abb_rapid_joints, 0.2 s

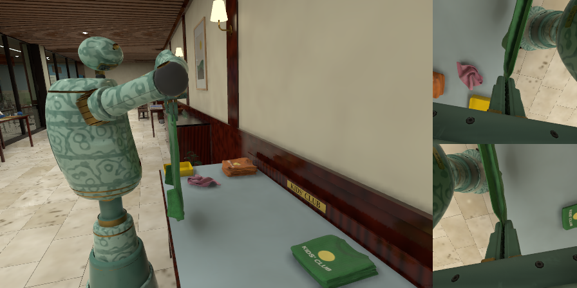R joints 110 45 -77 131 159 -126 46, 293 -165 533, 5 -1 -100, 100 -4 5, 3. L joints 109 43 -76 128 158 -126 42, 306 153 532, 4 -1 -100, -100 2 -4, 3. Torso joints 492. Base. Camera 165 -1160 659, 28 93 -23, 96 -29 -3
T_ROB_R: MoveAbsJ [110.3,45.4,-76.8,131.1,159.2,-125.9,45.9], vmax, fine, tool0;
T_ROB_R: g_MoveTo 2.7;
T_ROB_L: MoveAbsJ [108.6,42.9,-76.4,127.9,157.6,-126.0,41.7], vmax, fine, tool0;
T_ROB_L: g_MoveTo 3.2;
Set_torso [492.4];
Set_base [0.0,0.0,0.0];

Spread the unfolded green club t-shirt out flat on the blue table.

T_ROB_R: MoveAbsJ [108.9,45.7,-75.9,133.8,160.6,-125.1,48.0], vmax, fine, tool0;
T_ROB_R: g_MoveTo 0.0;
T_ROB_L: MoveAbsJ [107.3,43.2,-75.7,130.9,158.8,-125.4,44.2], vmax, fine, tool0;
T_ROB_L: g_MoveTo 5.8;
Set_base [0.0,0.1,0.0];
